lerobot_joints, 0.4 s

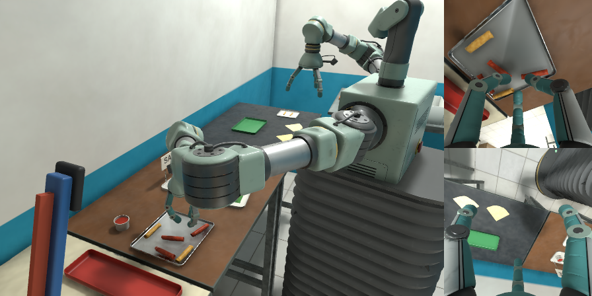R joints 106 63 -77 113 -130 146 86, 398 -337 272, 0 0 -100, 0 100 0, 142, tips 0 -82 147, 71 41 147, -71 41 147. L joints 102 77 -111 119 -123 98 -66, 377 413 64, 0 3 -100, 20 -98 -3, 29, tips 0 22 147, 19 -11 147, -20 -11 146. Torso joints 312. Base. Camera -165 933 628, 57 -71 -42, -78 -63 1
{"right_j1.pos": 106.3, "right_j2.pos": 62.8, "right_j3.pos": -76.9, "right_j4.pos": 112.8, "right_j5.pos": -130.0, "right_j6.pos": 146.1, "right_j7.pos": 85.9, "right_grip.pos": 100, "right_thumb_x.pos": 0.0, "right_thumb_y.pos": -81.8, "right_thumb_z.pos": 146.7, "right_index_x.pos": 70.7, "right_index_y.pos": 40.8, "right_index_z.pos": 146.7, "right_middle_x.pos": -70.7, "right_middle_y.pos": 40.8, "right_middle_z.pos": 146.7, "left_j1.pos": 101.8, "left_j2.pos": 77.0, "left_j3.pos": -110.6, "left_j4.pos": 119.1, "left_j5.pos": -123.4, "left_j6.pos": 98.2, "left_j7.pos": -66.5, "left_grip.pos": 20, "left_thumb_x.pos": 0.0, "left_thumb_y.pos": 22.2, "left_thumb_z.pos": 146.8, "left_index_x.pos": 19.0, "left_index_y.pos": -11.3, "left_index_z.pos": 146.7, "left_middle_x.pos": -19.5, "left_middle_y.pos": -11.4, "left_middle_z.pos": 146.4, "t1.pos": 311.6, "forward.pos": 0.0, "left.pos": 0.0, "turn_left.pos": 0.0}

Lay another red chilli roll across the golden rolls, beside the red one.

{"right_j1.pos": 106.3, "right_j2.pos": 62.7, "right_j3.pos": -77.0, "right_j4.pos": 112.7, "right_j5.pos": -130.0, "right_j6.pos": 146.1, "right_j7.pos": 85.9, "right_grip.pos": 100, "right_thumb_x.pos": 0.0, "right_thumb_y.pos": -81.8, "right_thumb_z.pos": 146.7, "right_index_x.pos": 70.7, "right_index_y.pos": 40.8, "right_index_z.pos": 146.8, "right_middle_x.pos": -70.7, "right_middle_y.pos": 40.8, "right_middle_z.pos": 146.8, "left_j1.pos": 101.8, "left_j2.pos": 85.5, "left_j3.pos": -110.6, "left_j4.pos": 107.1, "left_j5.pos": -121.6, "left_j6.pos": 97.3, "left_j7.pos": -91.0, "left_grip.pos": 20, "left_thumb_x.pos": 0.0, "left_thumb_y.pos": 22.8, "left_thumb_z.pos": 147.1, "left_index_x.pos": 18.9, "left_index_y.pos": -11.5, "left_index_z.pos": 147.1, "left_middle_x.pos": -20.0, "left_middle_y.pos": -11.3, "left_middle_z.pos": 146.6, "t1.pos": 311.6, "forward.pos": 0.0, "left.pos": -0.1, "turn_left.pos": 0.0}
